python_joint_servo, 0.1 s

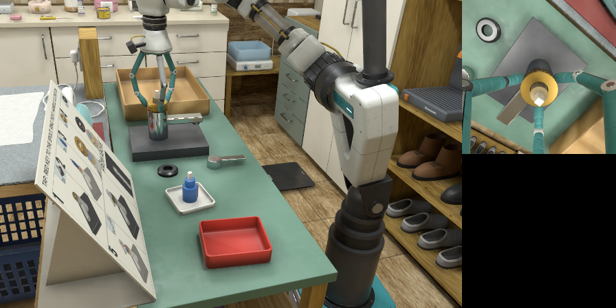R joints 146 44 -110 110 121 -92 137, 575 -191 134, 0 0 -100, 24 -97 0, 49, tips 0 -31 199, 27 16 199, -27 15 199. Torso joints 181. Base. Camera 597 908 585, -18 -86 -48, -98 18 5
arm.servo_j([2.553, 0.773, -1.915, 1.913, 2.120, -1.597, 2.384])
arm.gripper.move(0.049)
arm.move_thumb(0.000, -0.031, 0.199)
arm.move_index(0.027, 0.016, 0.199)
arm.move_middle(-0.027, 0.015, 0.199)
torso.move(0.181)
base.move(0.000, 0.000, 0.000)

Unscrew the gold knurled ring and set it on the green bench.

arm.servo_j([2.489, 0.792, -1.834, 1.914, 2.088, -1.645, 1.836])
arm.gripper.move(0.033)
arm.move_thumb(0.000, 0.003, 0.187)
arm.move_index(-0.014, -0.009, 0.181)
arm.move_middle(0.014, -0.008, 0.182)
